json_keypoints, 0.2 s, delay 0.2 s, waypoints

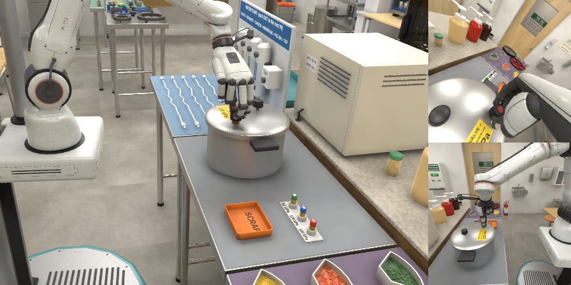R 609 5 218, 1 1 -100, 26 -97 -1, 25, tips 22 41 177, 34 88 178, 9 88 178, -14 60 80, -31 59 72. Base. Camera 333 -1185 735, 15 87 -46, 99 -15 5
{"arm": {"points": [608.2, 4.1, 337.7, 603.0, 27.1, 217.9, 614.6, -16.8, 217.6], "thumb": [21.6, 41.3, 176.5], "index": [34.1, 87.8, 178.2], "middle": [8.8, 88.1, 177.9], "ring": [-14.2, 60.0, 79.8], "little": [-31.0, 59.2, 72.3]}, "base": [0.0, 0.0, 0.000]}

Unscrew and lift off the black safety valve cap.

{"arm": {"points": [607.5, 3.6, 337.2, 595.4, 13.8, 217.2, 621.9, -3.2, 217.2], "thumb": [23.7, 65.3, 169.4], "index": [31.9, 74.9, 174.2], "middle": [7.8, 75.1, 173.1], "ring": [-14.4, 60.4, 79.5], "little": [-30.4, 59.2, 72.3]}, "base": [0.1, -0.4, 0.000]}
